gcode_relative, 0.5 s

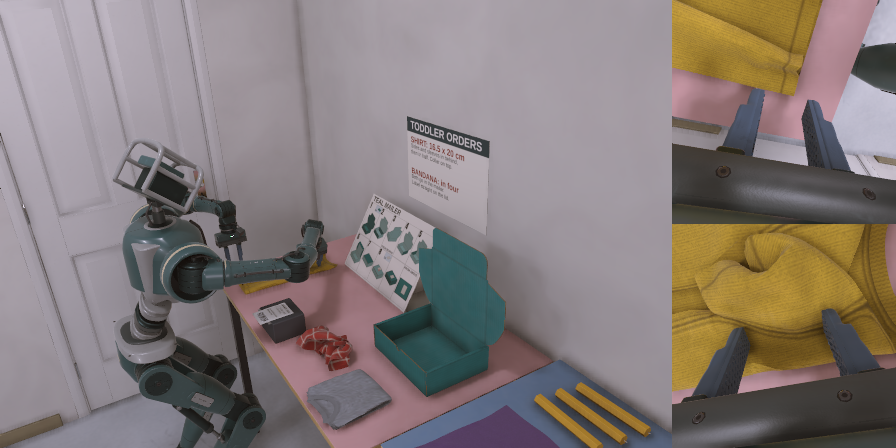R 550 17 27, 4 40 -91, 100 -8 1, 64. L 303 160 71, -2 -14 -99, -100 6 1, 34. Base. Camera -291 -1728 1055, 44 80 -41, 85 -51 -8

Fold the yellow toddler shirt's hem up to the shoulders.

T1 G91 G1 X-16.0 Y-4.1 Z29.2 A-0.7 B-0.2 C0.3 S50.1
T2 G91 G1 X3.2 Y-2.0 Z-2.1 A-0.4 B-0.3 C-0.5 S34.4
